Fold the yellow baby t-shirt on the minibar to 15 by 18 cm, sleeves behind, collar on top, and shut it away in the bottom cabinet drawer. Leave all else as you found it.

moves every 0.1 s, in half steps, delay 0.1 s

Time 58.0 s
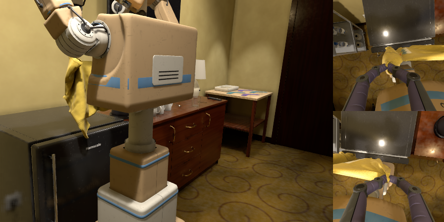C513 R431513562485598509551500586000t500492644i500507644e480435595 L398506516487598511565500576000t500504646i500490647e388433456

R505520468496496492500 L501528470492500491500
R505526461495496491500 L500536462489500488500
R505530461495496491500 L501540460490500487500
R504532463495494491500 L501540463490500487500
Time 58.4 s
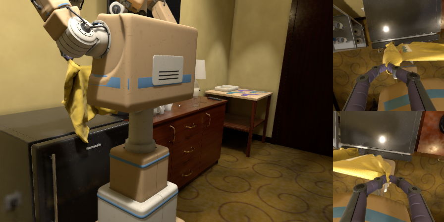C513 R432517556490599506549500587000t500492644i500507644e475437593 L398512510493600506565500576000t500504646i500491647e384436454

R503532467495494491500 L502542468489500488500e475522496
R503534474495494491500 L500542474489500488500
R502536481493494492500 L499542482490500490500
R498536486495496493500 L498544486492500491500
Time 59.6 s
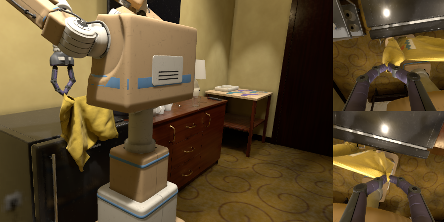C513 R430546545499600501542499591000t500492644i500507644e455452588 L396545500506600495565500576000t500504646i500491647e367454459

R501550498500498503500 L498552499503500502500t500474484i500538474e487530520
R500548500 L500550497t500472481i500541470
R499544502500498503500 L501546498
R499542502 L499542502502500504500
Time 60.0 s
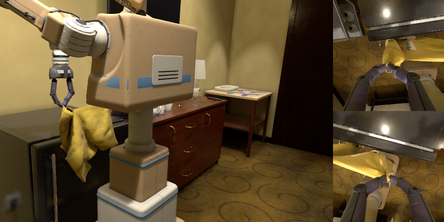C513 R429557545498600501541499591000t500492644i500507644e449459587 L395557499505600496565500576000t500504646i500491647e364461463

R498538506501498506500 L498538506505500507500
R496536512503498510500 L495536509508500509500
R489534520504498511500 L489534517510500510500
R482534526506498512500 L482532526510500510500
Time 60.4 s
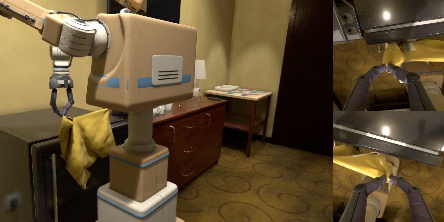C513 R428566546495600502539500592000t500492644i500507644e446465587 L394566500501600499565500576000t500504645i500491647e362468468

R477532533504498511500 L475530534510500510500
R472530539504498511500 L472530539510500513500
R471528543506498512500 L469528542510500513500
R470524545504500514500 L468524544511500512500
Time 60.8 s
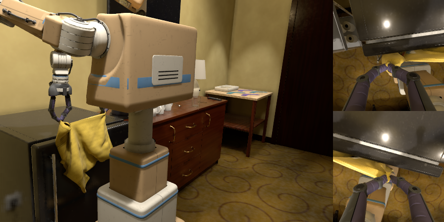C513 R422574553487599505538500593000t500492644i500507644e444470589 L388573507494600505565500576000t500504645i500491647e362474472

R471522543503500512500 L469522542511500512500e503520518
R472520542504498511500 L469518542510500513500e505514519
R475516538505498509500e504510514 L470516540511502512500
R473514537504500511500 L472514539510502510500
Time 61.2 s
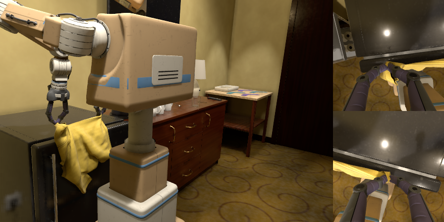C513 R415579563479597508537500593000t500492644i500507644e445475594 L380579517485598512565501576000t500504645i500491647e362478476

R473512537504500511500 L471512536510502510500
R475512538504500511500 L472512539510502510500
R476512537504500511500 L470510540510502510500
R473512537504500511500 L470510540508502509500
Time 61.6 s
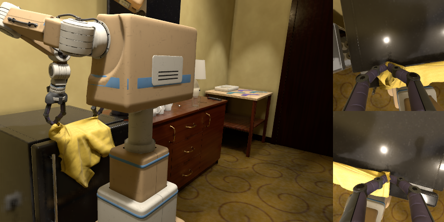C513 R409582571472596511537500593000t500492644i500507644e446477597 L374582525479596519566500575000t500504645i500491647e363482479

R473510537504500508500e508522522 L472510539508504509500
R473508537504500508500e514532531 L470508540510504510500
R475504538504500511500 L470506540510502510500
R475504538503500510500e514524527 L469504539508502509500
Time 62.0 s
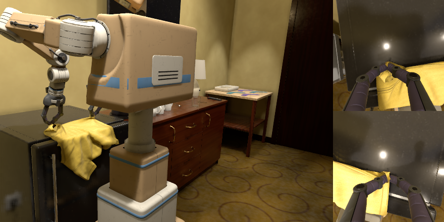C513 R402585579466593513537500593000t500492644i500507644e448482602 L367585534473593525568500574000t500504645i500491647e363486481

R478502531502500507500e514524524 L475500534508502506500
R485500522502500507500e509522517 L484498523506502505500
R494498511 L491498511t500474484i500538474
Lt500480488i500531481
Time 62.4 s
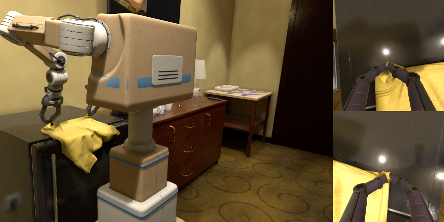C513 R397586586461591515537500593000t500492644i500507644e451486607 L361586542469590529569500573000t500504645i500491647e364488483

R501496498 L501496498502500501500t500486493i500523488
Lt500487493i500522489
hold
Lt500486493
